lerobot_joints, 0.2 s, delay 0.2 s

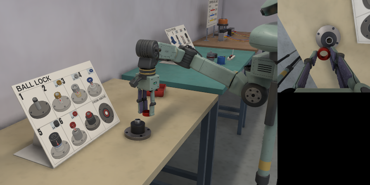R joints -7 108 -75 94 -70 104 20, 491 419 965, -1 -1 -100, 100 -7 -1, 38. Torso joints 580. Base. Camera -257 1260 1423, 65 -69 -32, -73 -69 0
{"j1.pos": -7.4, "j2.pos": 107.7, "j3.pos": -74.6, "j4.pos": 94.2, "j5.pos": -70.1, "j6.pos": 103.5, "j7.pos": 20.2, "grip.pos": 32, "t1.pos": 579.9, "forward.pos": 0.0, "left.pos": 0.0, "turn_left.pos": 0.0}

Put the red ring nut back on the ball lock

{"j1.pos": -12.2, "j2.pos": 106.3, "j3.pos": -76.9, "j4.pos": 86.6, "j5.pos": -74.3, "j6.pos": 103.5, "j7.pos": -2.2, "grip.pos": 25, "t1.pos": 580.5, "forward.pos": 0.0, "left.pos": 0.0, "turn_left.pos": 0.0}
